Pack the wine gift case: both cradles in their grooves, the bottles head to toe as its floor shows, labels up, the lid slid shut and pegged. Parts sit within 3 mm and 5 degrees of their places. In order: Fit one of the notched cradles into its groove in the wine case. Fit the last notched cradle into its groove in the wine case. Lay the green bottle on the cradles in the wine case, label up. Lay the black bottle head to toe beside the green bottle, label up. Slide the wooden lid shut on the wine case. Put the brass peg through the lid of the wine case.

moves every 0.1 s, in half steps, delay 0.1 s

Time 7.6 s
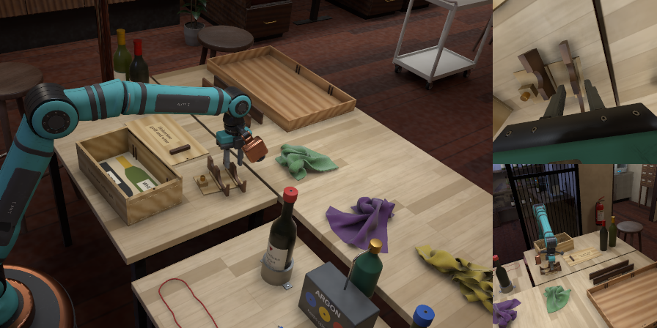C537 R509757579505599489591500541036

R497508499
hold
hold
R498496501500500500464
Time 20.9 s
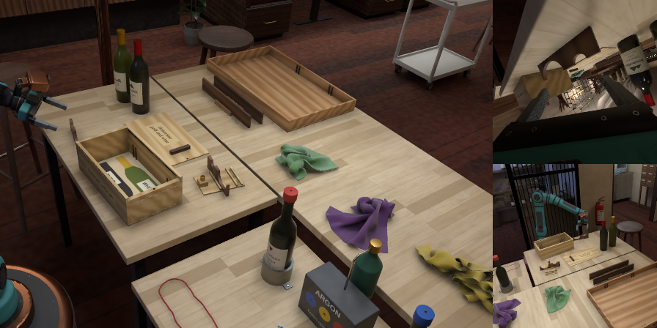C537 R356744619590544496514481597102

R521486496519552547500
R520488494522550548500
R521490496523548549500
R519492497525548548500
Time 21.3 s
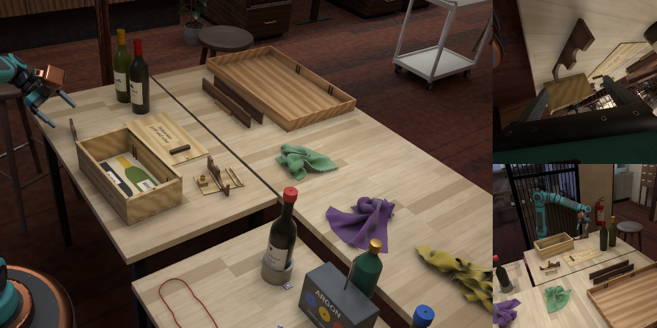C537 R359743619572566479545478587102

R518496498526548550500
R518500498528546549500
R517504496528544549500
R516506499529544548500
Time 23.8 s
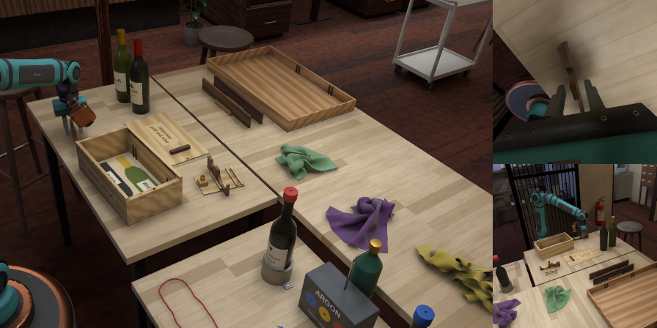C537 R365761619505599489591500541026

R501498497
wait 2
R501496497
R501488497
R501472497
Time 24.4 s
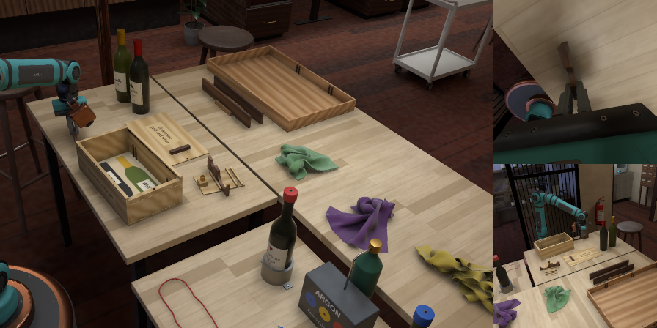C537 R365760619505599489591500541009

R499446496498492501500
R500422493498480501500
R504400481498460501500
R513388465497444499500
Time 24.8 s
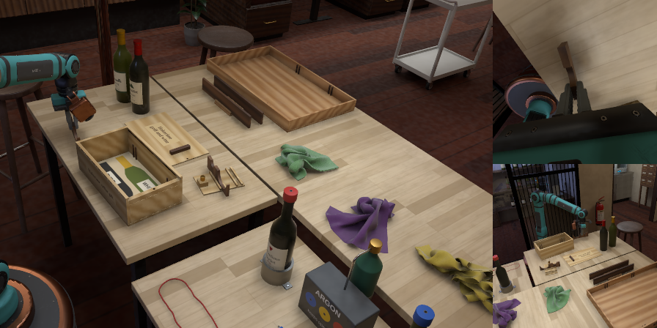C537 R365753619505599489589500545009

R526388445494432499500
R541398432494428499500
R558414418493428497500
R569426409493430497500
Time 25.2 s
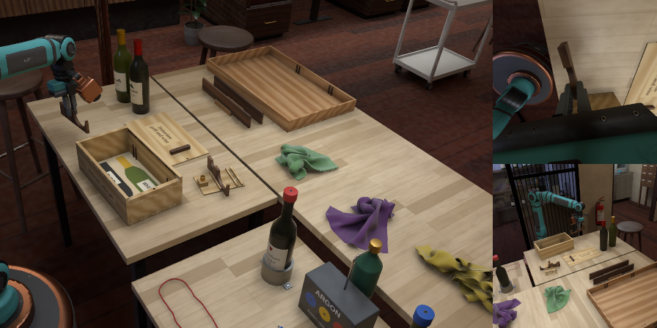C537 R368735611510599489566502575009

R579442402491434497500
R585452400489438495500
R591466399488442493500
R593474397488444493500
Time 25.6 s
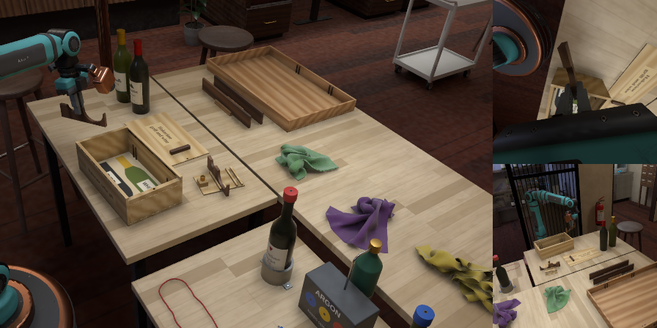C537 R381723595515598490531505595009

R595482398488448493500
R595488398488450493500
R598494399488452493500
R599498400487454494500
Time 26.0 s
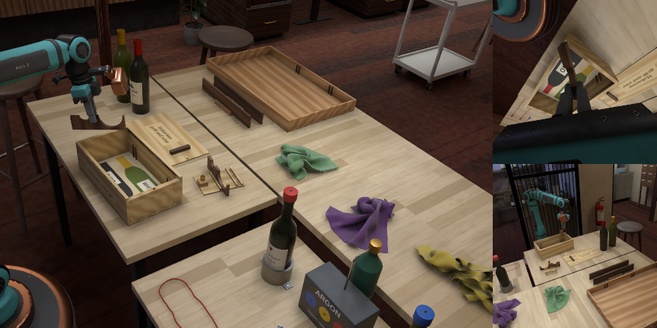C537 R398720577521597489499511599009

R600504402487456494500
R600508402486458493500
R600514402486458493500
R600518405483460492500
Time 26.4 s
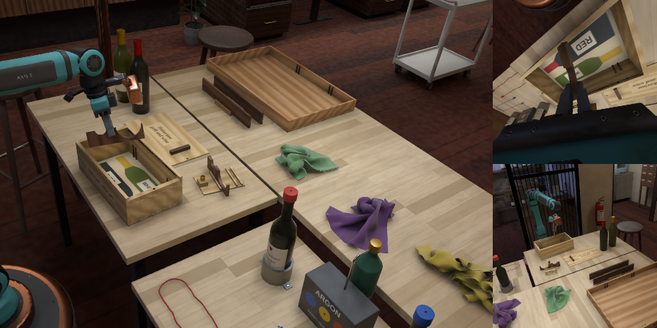C537 R415720560527596489472519594009

R598524409483460492500
R590528416483462492500
R571530433485468496500
R547532455488476496500
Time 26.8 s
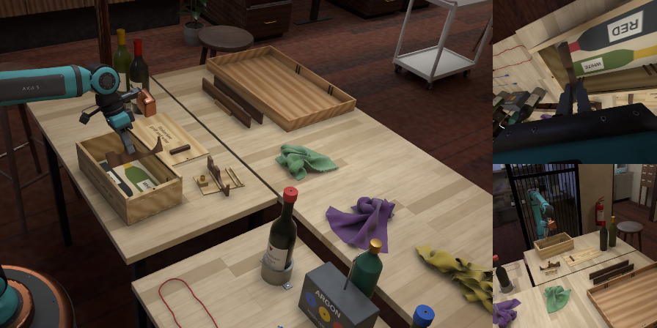C537 R432724544533593487451529582009

R523528477
R508520490
hold
R500504500
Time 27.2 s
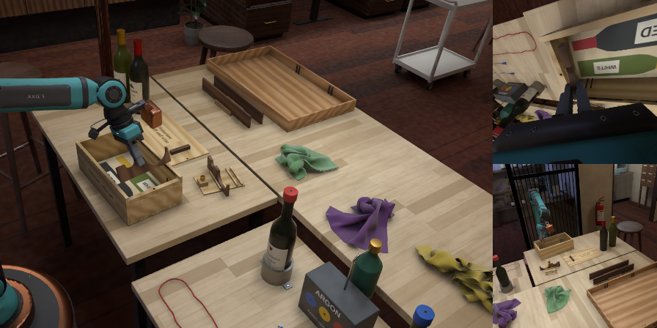C537 R438729538536592486443534575009

hold
hold
hold
hold
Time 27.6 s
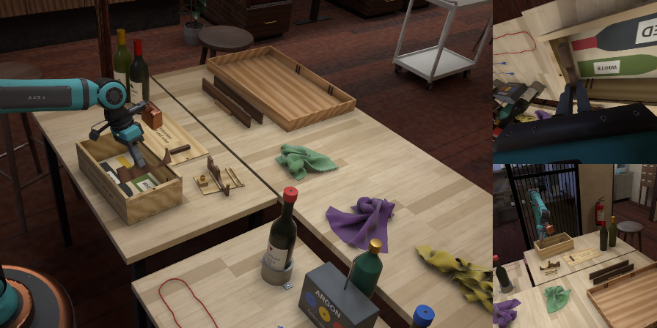C537 R438730538536592486444534575009

hold
hold
R496498501
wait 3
R495502496
R494508494
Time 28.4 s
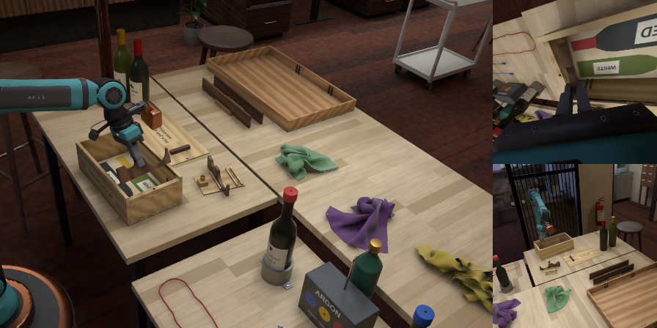C537 R438730539536592486444534575009

R491512494
R492516496
R493520497
R496524498498498501500
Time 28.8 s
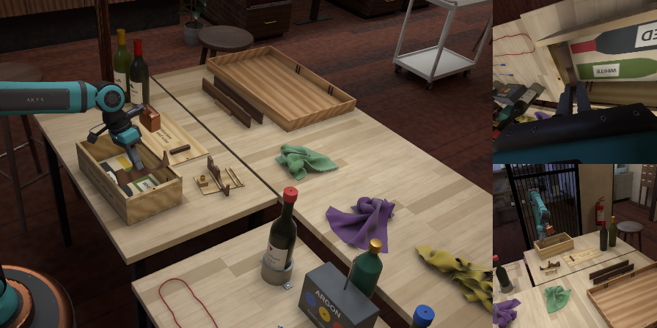C537 R437733538536592486444534575009

R499536498494498506500
R502550499491500511500
R503554501491500511500
R501548502
